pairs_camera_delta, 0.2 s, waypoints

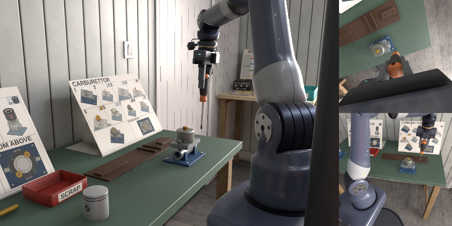R 125 -102 1102, -6 98 19, 57 -13 82, 31. Base. Camera 382, 0 -98 -21

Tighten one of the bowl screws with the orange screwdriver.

position x=-9 y=-9 z=-9 rotation rx=+1.3 ry=-24.4 rz=-5.2 grip=-10 | base forward=+0 left=+0 turn_left=+0.0
